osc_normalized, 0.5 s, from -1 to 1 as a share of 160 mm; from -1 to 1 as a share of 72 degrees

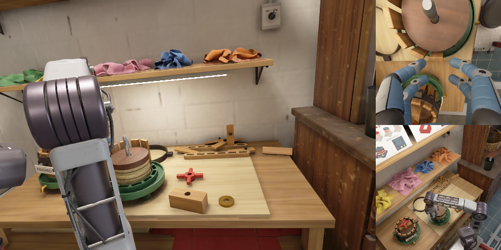R 606 177 195, 6 0 -100, -100 1 -6, 44, tips 18 -31 147, 18 29 147, -18 28 146, -18 -28 146. Base. Camera -54 -240 458, 94 14 -31, 11 -99 -11

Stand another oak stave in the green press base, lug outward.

[0.325, -0.009, 0.037, -0.098, -0.122, -0.481, 0.32, 0.000, 0.006, -0.001, 0.000, 0.000, 0.000, 0.000, 0.006, 0.000, 0.000, 0.000, 0.000, 0.000, 0.000, 0.000]
